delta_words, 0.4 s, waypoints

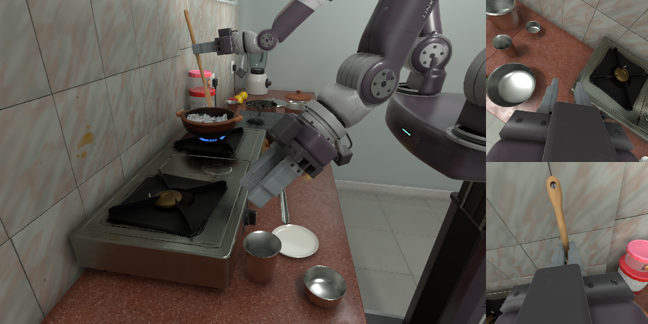R -141 89 974, -97 15 18, 18 1 98, 10. L 22 230 373, -68 71 -18, -26 -1 97, 34. Base. Camera 511, 1 44 90, 100 -2 0

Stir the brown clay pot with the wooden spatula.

R right 0 close 10 L right 0 B500500500
